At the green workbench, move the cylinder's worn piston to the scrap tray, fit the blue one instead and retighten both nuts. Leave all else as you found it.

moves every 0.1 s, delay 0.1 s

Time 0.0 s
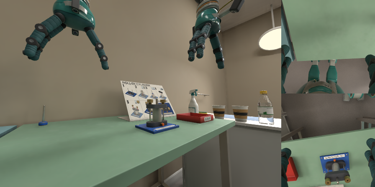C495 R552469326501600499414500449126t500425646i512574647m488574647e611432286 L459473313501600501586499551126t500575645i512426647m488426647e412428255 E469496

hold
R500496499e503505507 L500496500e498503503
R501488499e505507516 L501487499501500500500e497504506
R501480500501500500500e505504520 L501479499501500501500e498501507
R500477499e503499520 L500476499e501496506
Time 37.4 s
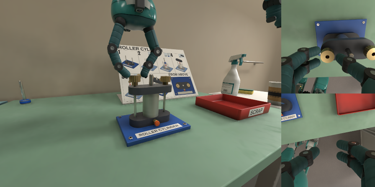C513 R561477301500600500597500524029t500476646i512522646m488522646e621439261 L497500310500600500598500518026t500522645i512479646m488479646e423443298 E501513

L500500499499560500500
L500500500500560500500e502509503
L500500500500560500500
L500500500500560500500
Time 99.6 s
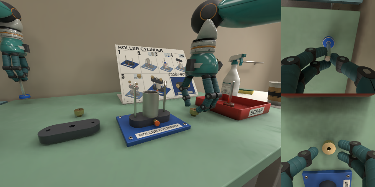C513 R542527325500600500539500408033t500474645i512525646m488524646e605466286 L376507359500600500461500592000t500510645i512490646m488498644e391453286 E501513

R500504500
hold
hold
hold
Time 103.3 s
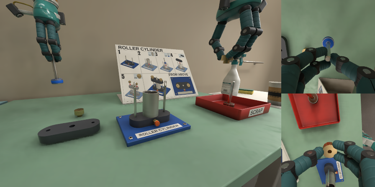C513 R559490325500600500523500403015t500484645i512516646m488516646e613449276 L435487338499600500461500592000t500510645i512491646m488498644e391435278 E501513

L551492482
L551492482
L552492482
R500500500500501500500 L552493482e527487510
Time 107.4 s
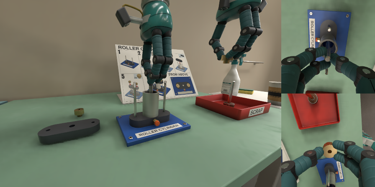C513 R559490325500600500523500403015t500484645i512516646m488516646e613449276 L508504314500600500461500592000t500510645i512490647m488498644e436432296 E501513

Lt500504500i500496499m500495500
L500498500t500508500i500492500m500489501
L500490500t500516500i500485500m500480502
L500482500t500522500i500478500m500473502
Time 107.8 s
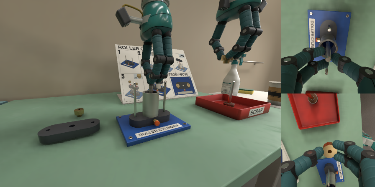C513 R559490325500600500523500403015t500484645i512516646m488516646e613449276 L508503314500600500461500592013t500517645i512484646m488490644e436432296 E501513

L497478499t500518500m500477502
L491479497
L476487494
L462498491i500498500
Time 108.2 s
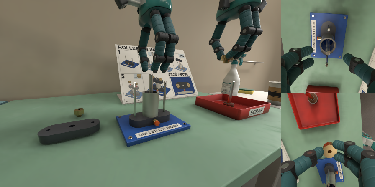C513 R559490325500600500523500403015t500484645i512516646m488516646e613449276 L506495313500600500461500592054t500536645i512465646m488466647e433429294 E501513

L454506489e456499489
L453511488m500499500e457501487
L455516488e460505487
L456521489
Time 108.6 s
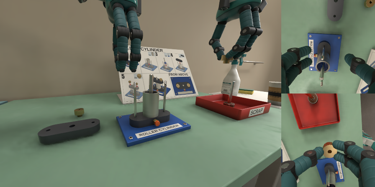C513 R559490325500600500523500403015t500484645i512516646m488516646e613449276 L485498308501600501461500592057t500538645i512463646m488464647e411429288 E501513

L459525490
L462529490
L469533491
L476536493
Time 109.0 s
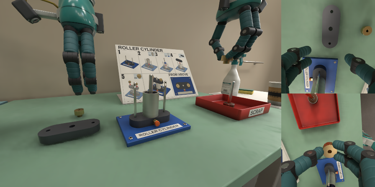C513 R559490325500600500523500403015t500484645i512516646m488516646e613449276 L470508305501600500461500592057t500538645i512463646m488463647e399433284 E501513

L485532496
L493525498e497508502
L498514500
hold
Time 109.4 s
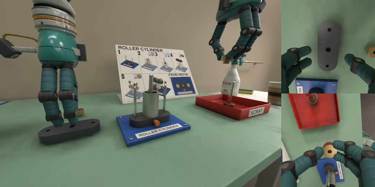C513 R559490325500600500523500403015t500484645i512516646m488516646e613449276 L462521303500600500461500592057t500538645i512463646m488463647e394439283 E501513

hold
hold
L500503500
L499508500
L499513500
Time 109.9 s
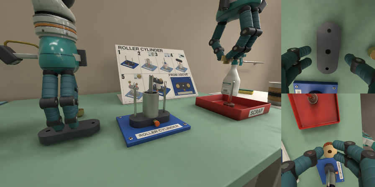C513 R559490325500600500523500403015t500484645i512516646m488516646e613449276 L462523303500600500461500592057t500538645i512463646m488463647e394440283 E501513

L500516500
L500513500
L500509500
hold
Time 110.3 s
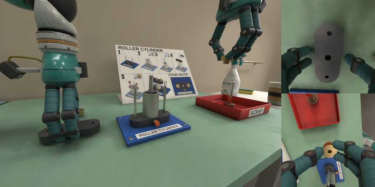C513 R559490325500600500523500403015t500484645i512516646m488516646e613449276 L462529303500600500461500592057t500538645i512463646m488463647e395443285 E501513

hold
hold
Lt500492500i500508500m500508500
Lt500488500i500512500m500512500
Lt500488500i500512500m500512500
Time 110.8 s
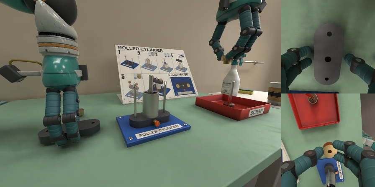C513 R559490325500600500523500403015t500484645i512516646m488516646e613449276 L462530303500600500461500592050t500534646i512467647m488467647e395443285 E501513

Lt500497500i500502500m500502500
Lt500491497i500506498m500507498
Lt500482494i500513496m500513496
Lt500479492i500516495m500516495
Lt500478492i500518495m500518495
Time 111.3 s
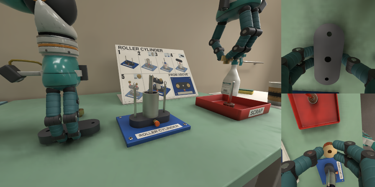C513 R559490325500600500523500403015t500484645i512516646m488516646e613449276 L462530303500600500461500592041t500529645i512471646m488471647e395443285 E501513

L500497500
L500492500
L500487500m500518495
L500486499
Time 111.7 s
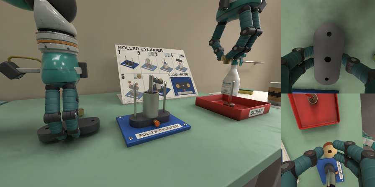C513 R559490325500600500523500403015t500484645i512516646m488516646e613449276 L462527303500600500461500592040t500528645i512471646m488471647e394442284 E501513

L500489499
L500494500
hold
hold
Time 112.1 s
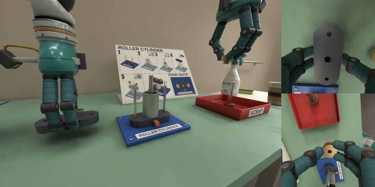C513 R559490325500600500523500403015t500484645i512516646m488516646e613449276 L462524303500600500461500592040t500528645i512471646m488471647e394441284 E501513

hold
L502490500
L504479501
L509468503e507484497
L516462504499500500500e514481500
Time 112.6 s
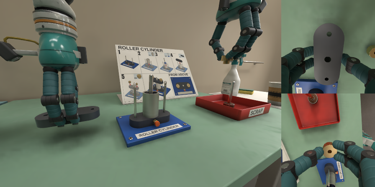C513 R559490325500600500523500403015t500484645i512516646m488516646e613449276 L463520303500600500461500592040t500528645i512471646m488471647e394439283 E501513

L525461506e522481505
L531465508
L537470509
L540475510
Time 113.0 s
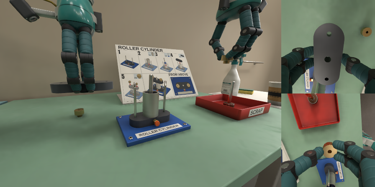C513 R559490325500600500523500403015t500484645i512516646m488516646e613449276 L473504305500600500461500592040t500528645i512471646m488471647e402431285 E501513

L543479511
L544483511
L545488511
L543493511e543496508
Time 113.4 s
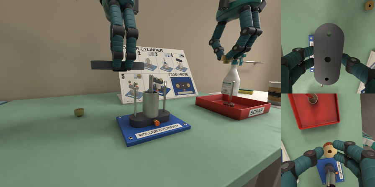C513 R559490325500600500523500403015t500484645i512516646m488516646e613449276 L491495310500600499461501592040t500528645i512471646m488471647e419428291 E501513

L534500508
L522505505501500500500
L510504503
hold
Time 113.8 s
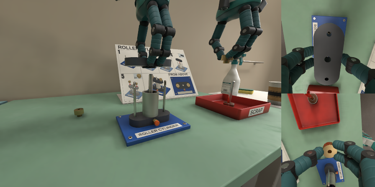C513 R559490325500600500523500403015t500484645i512516646m488516646e613449277 L506494313500600499461501592040t500528645i512471646m488471647e434427294 E501513

L500500500
hold
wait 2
L500501500
L499504500
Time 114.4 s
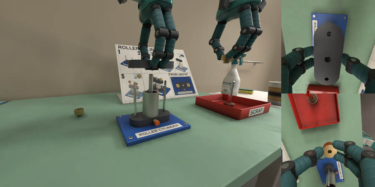C513 R559490325500600500523500403015t500484645i512516646m488516646e613449276 L507494313500600500461500592040t500528645i512471646m488471647e435428294 E501513

L499508500
L500511500
L501513499
L500513499
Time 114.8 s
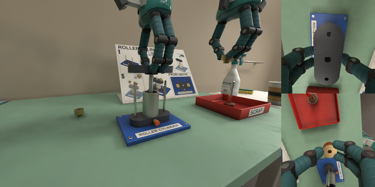C513 R559490325500600500523500403015t500484645i512516646m488516646e613449276 L507498314500600500461500592040t500528645i512471646m488471647e435429295 E501513

L500512500
L500509500
L500505500
hold
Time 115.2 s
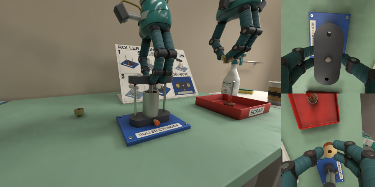C513 R559490325500600500523500403015t500484645i512516646m488516646e613449276 L507503313500600500461500592040t500528645i512471646m488471647e435431296 E501513

hold
hold
L500503500
L500507500
L500509499
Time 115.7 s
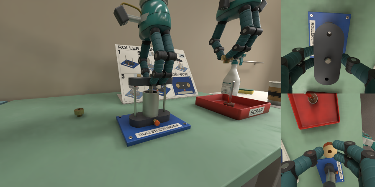C513 R559490325500600500523500403015t500484645i512516646m488516646e613449276 L507505313500600500461500592040t500528645i512471646m488471647e435432296 E501513

L500509499
L500508500
L500505500
L500502500
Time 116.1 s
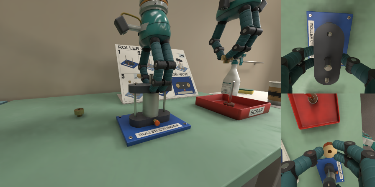C513 R559490325500600500523500403015t500484645i512516646m488516646e613449276 L507509313500600500461500592040t500528645i512471646m488471647e435434297 E501513

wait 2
Lt500489497i500509498m500509498
Lt500501500i500501500m500501500
Lt500501500i500499500m500499500
L500500500t500502500i500497500m500497500
Lt500503500i500496500m500496500
L500499500t500505500i500495500m500495500
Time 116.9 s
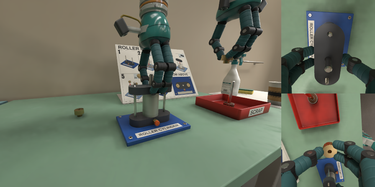C513 R559490325500600500523500403015t500484645i512516646m488516646e613449277 L507509313500600500461500592045t500531645i512469646m488469647e435434297 E501513

L500494500i500497500
L500489500m500498500
L500487500
L500488500
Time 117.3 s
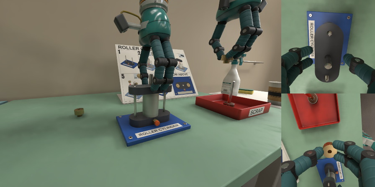C513 R559490325500600500523500403015t500484645i512516646m488516646e613449277 L507506313500600500461500592053t500536645i512466646m488465647e435432296 E501513

L500492500
hold
hold
hold
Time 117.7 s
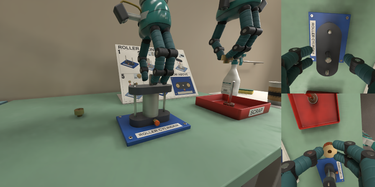C513 R559490325500600500523500403015t500484645i512516646m488516646e613449277 L507503313500600500461500592053t500536645i512466646m488465647e435431296 E501513

L500491500t500495500i500505500m500505500
R498500500500499500500 L499482500
R488499498500493500500 L492479502t500495500i500505500m500505500
R475498495500487500500 L482484504t500495500i500505500m500505500
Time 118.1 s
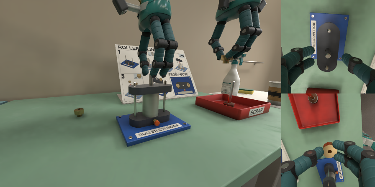C513 R558490325500600500524500403015t500484645i512516646m488516646e613449277 L506498313500600500461500592046t500532645i512469646m488469647e434430295 E501513

R461499493500484499500e479495517 L468494507t500495500i500505500m500505500
R450500492500484499500 L456504510t500498500i500501500m500502500
R445501491500484500500 L451511511t500492498i500506499m500507498
R445504490499484500500 L451514511t500497499i500503499m500503499
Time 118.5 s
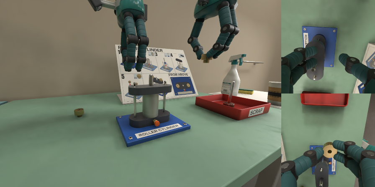C513 R537490321501600500549500413015t500484645i512516646m488516646e601449286 L489497318500600500461500592035t500526645i512474646m488474646e418430292 E501513

R447508490500484500500 L453517511t500490497i500508498m500508498e463508489
R451513491500485501500e467503517 L454519510t500503501i500499501m500498501
R466518494500487501500 L455522510
R482520497500490500500 L456524510
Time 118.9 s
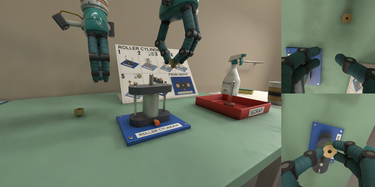C513 R518494318500600500565500424015t500484645i512516646m488516646e589450293 L471504322500600500461500592028t500522644i512478646m488477646e406433288 E501513

R494515499500495500500 L461529508t500502501
R499505500500498501500 L467532507
L477530505
L488524503
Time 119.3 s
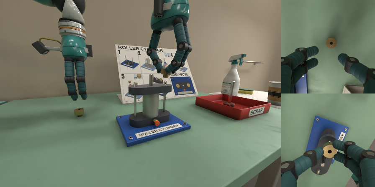C513 R516499317500600500571500429015t500484645i512516646m488516646e586452295 L454517325500600500461500592034t500526645i512476647m488475647e395440284 E501513

L496514501
hold
hold
hold
R500501500 L500503499
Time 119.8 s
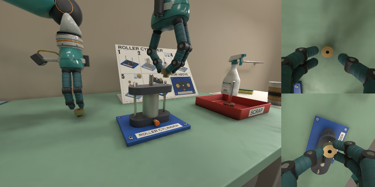C513 R516499317500600500571500429015t500484645i512516646m488516646e586452295 L453522326500600500461500592034t500526645i512476647m488475647e393443285 E501513

R500503500 L500508499
R500506500 L500511499
R500508500 L500511500
R500508500 L500509500
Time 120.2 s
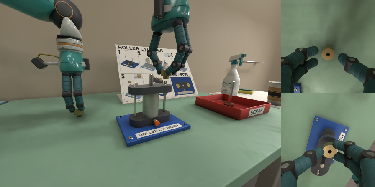C513 R516500317500600500571500429015t500484645i512516646m488516646e586453295 L453525326500600500461500592034t500526645i512476647m488475647e393445285 E501513

R500506500 L500507500
L500504500
hold
hold
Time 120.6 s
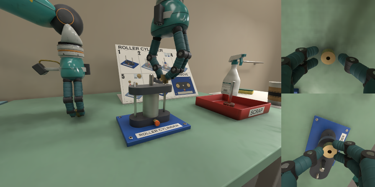C513 R516502317500600500571500429014t500484645i512515646m488516646e586455295 L453528326500600500461500592034t500526645i512476647m488475647e394446286 E501513

R501500500500525500500 Lt500496500i500504500m500504500
R501500500500549500500e502494498 Lt500490500i500505500m500511500
R501500500500558500500 Lt500495500i500505500m500510500
R501500500500559500500 Lt500495500i500505500m500505500
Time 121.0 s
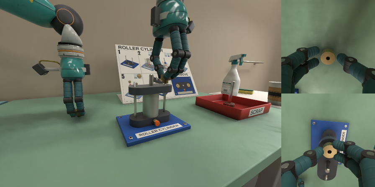C513 R516503317500600500532500405014t500484645i512515646m488516646e586453295 L453528326500600500461500592023t500520646i512479647m488481647e394446286 E501513

R501500500500559500500e501492498 Lt500499500i500505500m500503500
R501500500500558501500 Lt500496499i500503499m500503499e502497500
R501500499500559501500 Lt500490496i500506497m500508497
R501501499500559500500 Lt500488495i500507497m500509496
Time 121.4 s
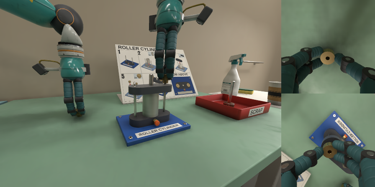C513 R516502317500600500457500410014t500484645i512515646m488516646e587450294 L453528326500600500461500592018t500519646i512483647m488484647e394445286 E501513

R501501499500559500500e499491498 Lt500487495i500508497m500511496
R500500499500559500500 L500499500t500487495i500508497m500511496
R500500499500559501500 L501494500t500486495i500509497m500512496
R500500499500559501500e501491497 L501490500t500487495
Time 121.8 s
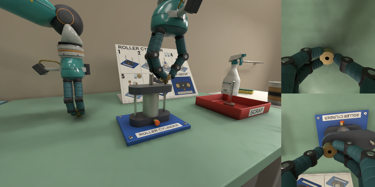C513 R517502317501600500401501487014t500484645i512515646m488516646e587446293 L453528326500600500461500592015t500517645i512484646m488485646e394445286 E501513

R500500499500559501500 L500488500
R500501500499559500500 L499489500
R499501500499558500500e498493499 L500493501
R499500500500558500500
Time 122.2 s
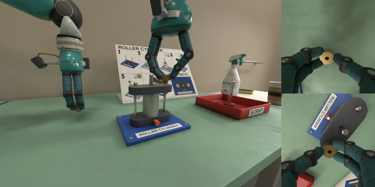C513 R516503317500600500420500559014t500484645i512515646m488516646e587444292 L453523326500600500461500592015t500517645i512484646m488484646e394443285 E501513

R499500500500559501500e499489496 Lt500485493i500511496m500514494
R499501500500559501500 Lt500483493i500512496m500516494
R499501500500559500500 Lt500481491i500514495m500517493
R499500500500559500500e496489497 L500499500
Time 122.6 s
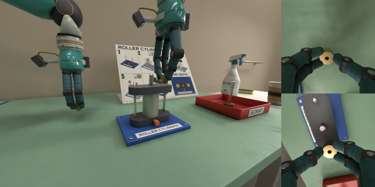C513 R516503316500600500494500600014t500484645i512515646m488516646e586440291 L453523326500600500461500592015t500516645i512484646m488485646e394443285 E501513

R500500501500559500500
R500501501500559500500
R500501501500559501500e497491497
R500501501500555501500
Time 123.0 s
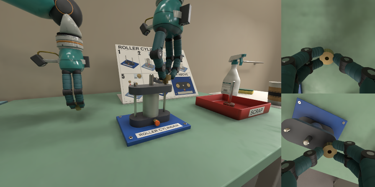C513 R516503317501600500573500568014t500484645i512515646m488516646e585436290 L453523326500600500461500592014t500516645i512485646m488485646e394443285 E501513

R500500500500534500500
R500500500500512500500
R500501500500502500500
hold
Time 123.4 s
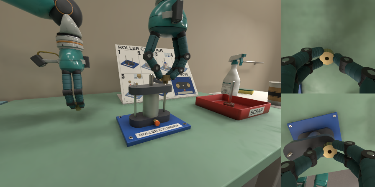C513 R515503317500600500598500522014t500484645i512515646m488516646e584433289 L453523326500600500461500592014t500516645i512485646m488485646e394443285 E501513

Rt500514494i500490496m500489496 L500498500500499500500
R500500500t500505498i500496499m500496499 L500490499500493500500
R501499500500499500500t500499500i500501500m500501500 L500478497500486500500
R501497500500492500500t500498500i500502500m500502500 L499466490500482500500
